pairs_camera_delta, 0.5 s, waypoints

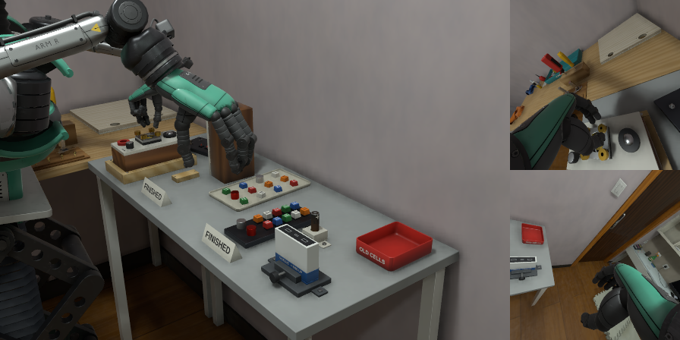R -58 -15 824, 4 93 38, 98 3 -19, 60, tips 15 9 124, 21 84 125, 4 84 125, -12 85 122, -27 87 109. L -307 -139 1691, 3 92 39, 81 20 -55, 24, tips 16 -27 124, 23 -67 125, 6 -66 126, -10 -40 66, -21 -39 60. Base. Camera 645, -3 -92 -39

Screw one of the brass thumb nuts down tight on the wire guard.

R: position x=+0 y=+0 z=-1 grip=+1 thumb thumb_x=+0 thumb_y=-1 thumb_z=+0 index index_x=+0 index_y=+0 index_z=+0 middle middle_x=+0 middle_y=+0 middle_z=+0 ring ring_x=+0 ring_y=+0 ring_z=+0 little little_x=+0 little_y=+0 little_z=+0 | L: rotation rx=-0.6 ry=-8.4 rz=-3.3 grip=+1 thumb thumb_x=+0 thumb_y=+0 thumb_z=+0 index index_x=+1 index_y=+0 index_z=+0 middle middle_x=+0 middle_y=+0 middle_z=+0 ring ring_x=+0 ring_y=+0 ring_z=+0 little little_x=+0 little_y=+0 little_z=+0 | base forward=+0 left=+0 turn_left=+0.0
